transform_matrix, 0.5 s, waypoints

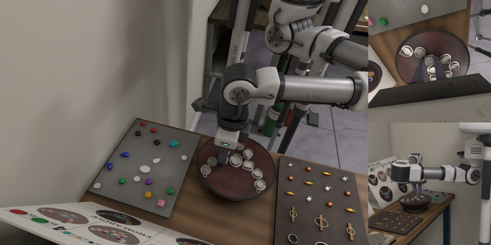R 599 -94 92, 0 0 -100, -100 0 0, 22. Camera 994 -75 590, -67 -22 -71, -32 95 1
matrix: 0.000 -1.000 -0.001 0.599 -1.000 0.000 -0.002 -0.094 0.002 0.001 -1.000 0.092; gripper: 0.022

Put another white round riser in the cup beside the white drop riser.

matrix: -0.001 -1.000 -0.001 0.593 -1.000 0.001 -0.003 -0.147 0.003 0.001 -1.000 0.106; gripper: 0.028
